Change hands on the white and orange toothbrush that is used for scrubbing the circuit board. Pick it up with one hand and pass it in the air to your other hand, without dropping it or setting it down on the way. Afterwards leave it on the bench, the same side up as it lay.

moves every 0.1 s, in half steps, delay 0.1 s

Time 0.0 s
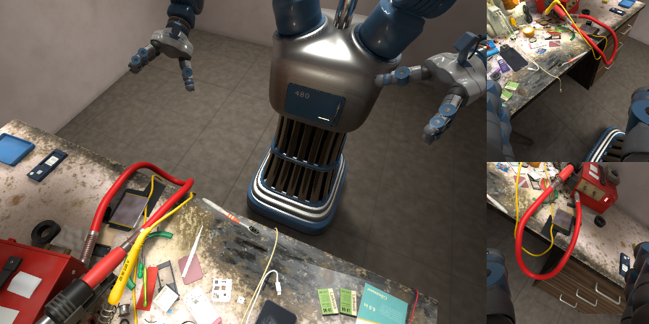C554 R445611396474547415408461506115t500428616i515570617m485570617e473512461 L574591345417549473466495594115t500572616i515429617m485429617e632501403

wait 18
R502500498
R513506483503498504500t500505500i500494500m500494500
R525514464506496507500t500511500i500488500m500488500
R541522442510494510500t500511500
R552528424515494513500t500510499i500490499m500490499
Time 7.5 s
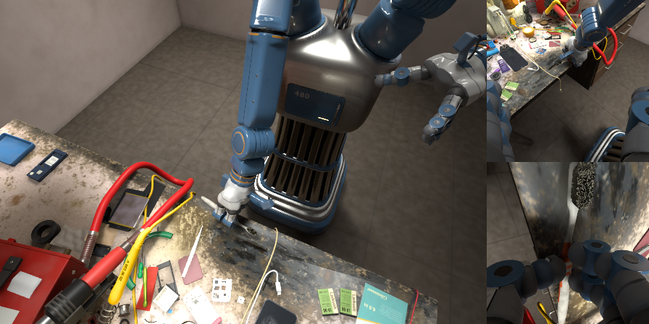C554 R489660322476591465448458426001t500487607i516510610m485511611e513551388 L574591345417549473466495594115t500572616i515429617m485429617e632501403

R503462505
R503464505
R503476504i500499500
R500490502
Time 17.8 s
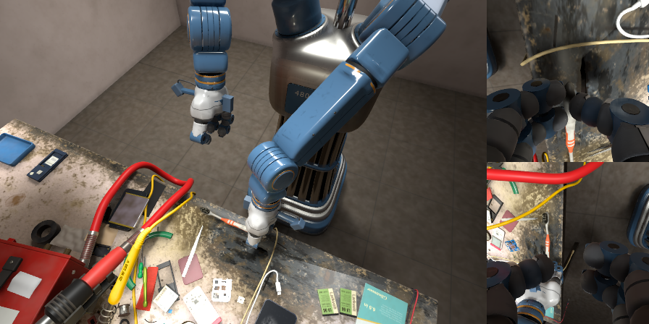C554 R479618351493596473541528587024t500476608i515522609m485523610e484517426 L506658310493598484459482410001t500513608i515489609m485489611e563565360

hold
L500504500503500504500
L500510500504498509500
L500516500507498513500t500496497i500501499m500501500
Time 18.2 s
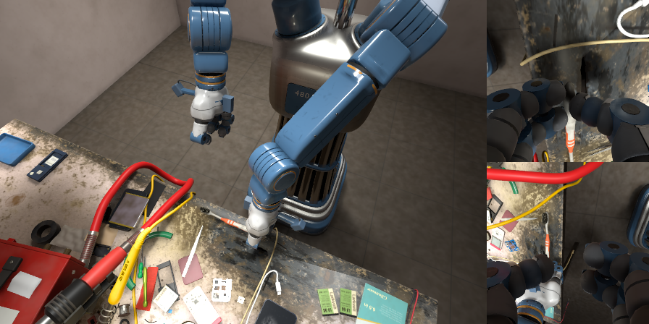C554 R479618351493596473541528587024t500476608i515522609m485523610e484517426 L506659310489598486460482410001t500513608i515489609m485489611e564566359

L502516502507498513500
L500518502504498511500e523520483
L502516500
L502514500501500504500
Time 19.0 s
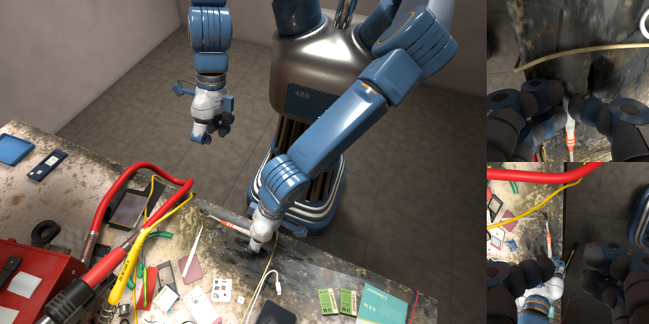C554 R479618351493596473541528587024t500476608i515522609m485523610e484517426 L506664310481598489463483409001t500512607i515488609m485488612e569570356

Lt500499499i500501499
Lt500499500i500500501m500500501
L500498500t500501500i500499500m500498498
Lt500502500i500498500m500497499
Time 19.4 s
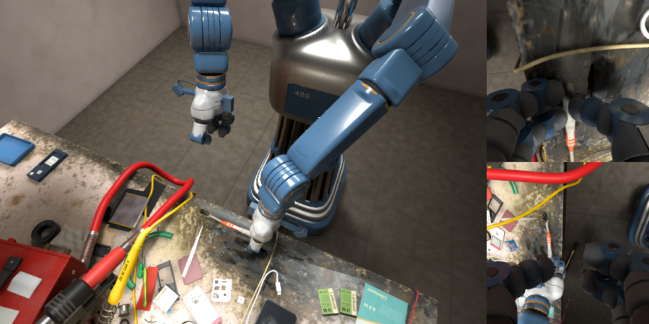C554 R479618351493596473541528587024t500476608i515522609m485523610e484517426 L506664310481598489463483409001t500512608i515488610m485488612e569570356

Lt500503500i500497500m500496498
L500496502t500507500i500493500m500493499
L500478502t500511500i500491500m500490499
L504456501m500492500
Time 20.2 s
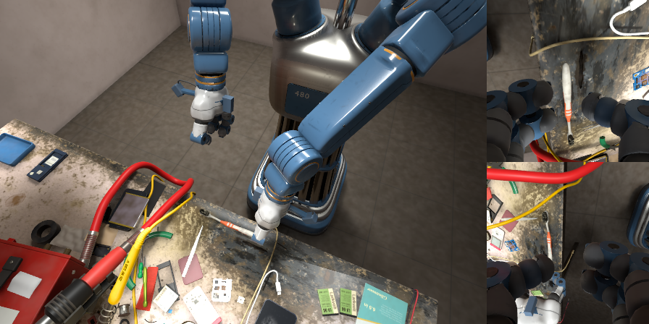C554 R479618351493596473541528587024t500476608i515522609m485523610e484517426 L512645312480597484463477410023t500524607i515478609m485478609e576549357

L568436533480500510500
L566446533482500510500
L551460528487500507500
L535472519491500504500
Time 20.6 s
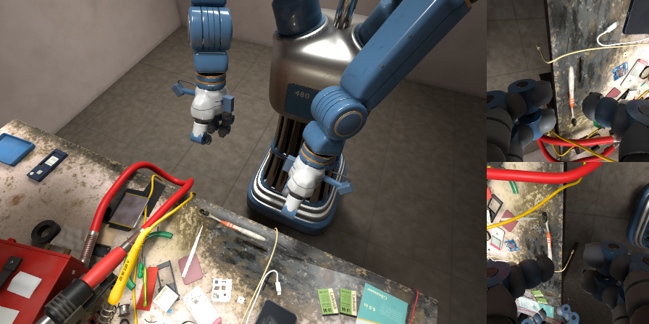C554 R479618351493596473541528587024t500476608i515522609m485523610e484517426 L525633319473591470466462414024t500524607i515478609m485477609e583527366

L518486508
hold
hold
hold
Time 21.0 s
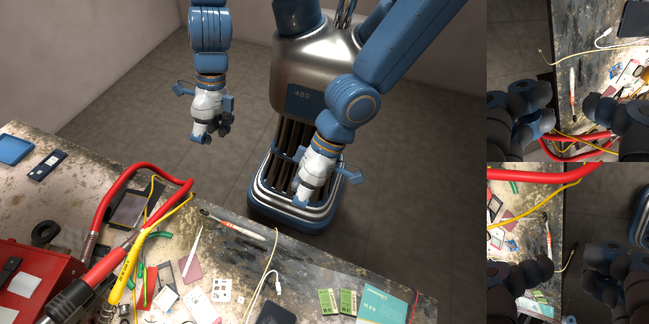C554 R479618351493596473541528587024t500476608i515522609m485523610e484517426 L527631320472591468466460415024t500524607i515478609m485477609e584524369

L500500502
hold
hold
hold
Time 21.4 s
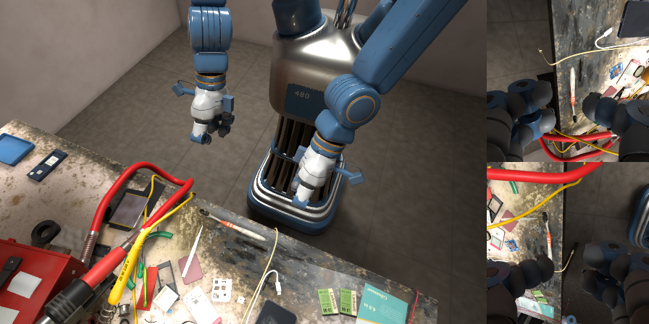C554 R479618351493596473541528587024t500476608i515522609m485523610e484517426 L527631320472591469466460415024t500524607i515478609m485477609e584524369

hold
hold
hold
hold
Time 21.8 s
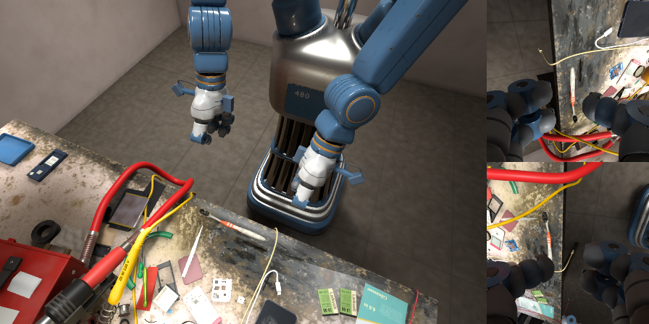C554 R479618351493596473541528587024t500476608i515522609m485523610e484517426 L527631320472591469466460415024t500524607i515478609m485477609e584525369

done
